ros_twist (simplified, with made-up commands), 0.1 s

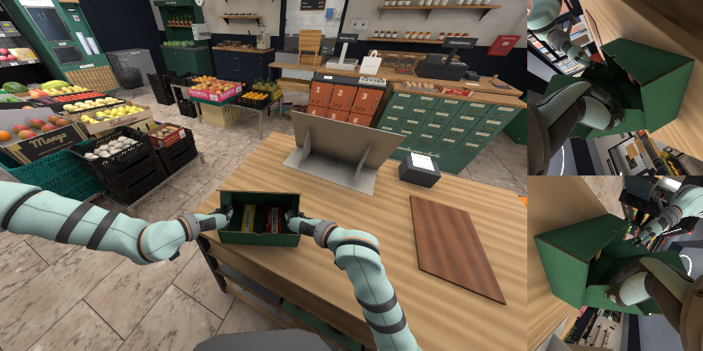R 430 -122 984, 90 -10 -43, 11 99 0, 0, tips 13 32 103, 18 42 104, 7 42 103. L 454 95 983, 90 -9 -43, 10 99 0, 0, tips 12 -34 103, 18 -43 104, 4 -43 103. Base. Camera 121 -4 1418, 74 -5 -67, -6 -100 1

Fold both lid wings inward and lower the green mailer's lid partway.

right_twist: {linear: {x: 0.018, y: -0.006, z: -0.041}, angular: {x: -0.05, y: -0.08, z: 0.02}}
right_gripper: {position: 0.000}
right_thumb: {thumb_x: 0.000, thumb_y: 0.000, thumb_z: 0.000}
right_index: {index_x: 0.000, index_y: 0.000, index_z: 0.000}
right_middle: {middle_x: 0.000, middle_y: 0.000, middle_z: 0.000}
left_twist: {linear: {x: 0.024, y: 0.003, z: -0.038}, angular: {x: -0.02, y: -0.08, z: 0.01}}
left_gripper: {position: 0.000}
left_thumb: {thumb_x: 0.004, thumb_y: -0.010, thumb_z: -0.010}
left_index: {index_x: 0.000, index_y: 0.010, index_z: -0.010}
left_middle: {middle_x: 0.000, middle_y: 0.000, middle_z: 0.000}
cmd_vel: {linear: {x: 0.000, y: 0.000}, angular: {z: 0.00}}
